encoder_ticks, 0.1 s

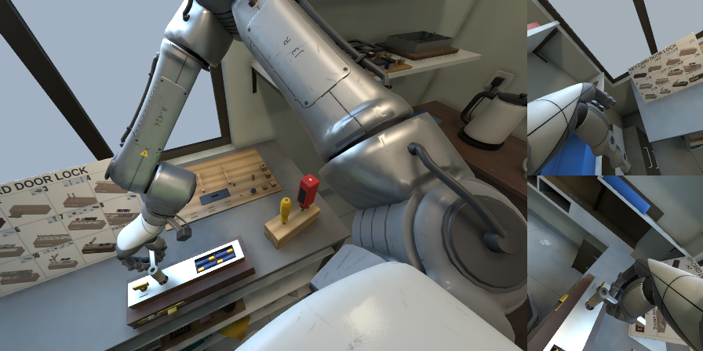R joints 115 33 -121 118 -140 11 -106, 443 34 158, 0 2 -100, 23 97 2, 11, tips 16 37 134, 25 64 135, 7 64 135, -11 47 60. L joints -16 86 59 129 95 -95 33, 405 513 466, 0 0 -100, -100 0 0, 104, tips 9 10 133, 25 -112 135, 7 -113 135, -11 -113 131. Torso joints 724. Base. Head -39 46. Camera 117 -48 664, 54 -44 -72, -63 -78 0
3352,2426,676,3389,451,2174,839,11,16,37,134,25,64,135,7,64,135,-11,47,60,1867,3022,2715,3517,3124,970,2418,104,9,10,133,25,-112,135,7,-113,135,-11,-113,131,724,0,0,2048,1606,2569

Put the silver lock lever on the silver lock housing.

3347,2432,681,3391,447,2178,837,0,15,57,127,24,54,132,6,55,131,-11,47,60,1867,3022,2715,3517,3124,971,2418,104,9,10,133,25,-112,135,7,-113,135,-11,-113,131,724,0,0,2048,1606,2569
